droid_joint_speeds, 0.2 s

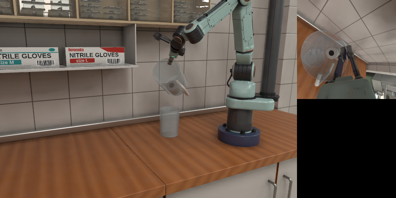R joints 7 18 -36 120 73 42 -16, 39 -293 329, -78 -39 -49, -56 9 82, 2. Camera 1048 -28 386, -92 -33 -21, -34 94 0

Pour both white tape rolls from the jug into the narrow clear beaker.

[0.14, 0.26, 0.02, 0.41, -0.15, -0.19, 0.29, 1.00]
